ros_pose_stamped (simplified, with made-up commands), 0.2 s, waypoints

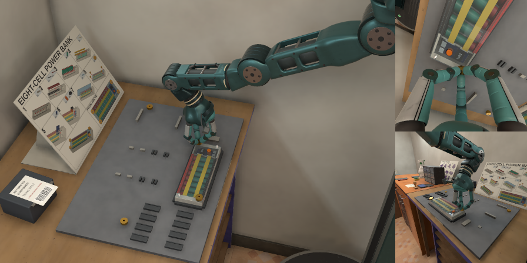R 536 -37 63, 0 -1 -100, 100 3 0, 8, tips 0 -11 150, 11 7 150, -11 6 151. Base. Camera 146 1149 1267, 23 -69 -68, -95 -31 0
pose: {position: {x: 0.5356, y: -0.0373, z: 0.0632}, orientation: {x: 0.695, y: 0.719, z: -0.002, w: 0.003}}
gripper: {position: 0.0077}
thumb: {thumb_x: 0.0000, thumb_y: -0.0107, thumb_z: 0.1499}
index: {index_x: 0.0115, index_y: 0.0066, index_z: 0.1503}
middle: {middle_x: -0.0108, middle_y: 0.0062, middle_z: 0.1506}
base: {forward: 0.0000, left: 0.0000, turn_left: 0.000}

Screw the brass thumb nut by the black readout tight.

pose: {position: {x: 0.5365, y: -0.0367, z: 0.0601}, orientation: {x: 0.858, y: 0.514, z: 0.003, w: 0.000}}
gripper: {position: 0.0005}
thumb: {thumb_x: 0.0000, thumb_y: -0.0103, thumb_z: 0.1497}
index: {index_x: 0.0075, index_y: 0.0036, index_z: 0.1483}
middle: {middle_x: -0.0058, middle_y: 0.0032, middle_z: 0.1486}
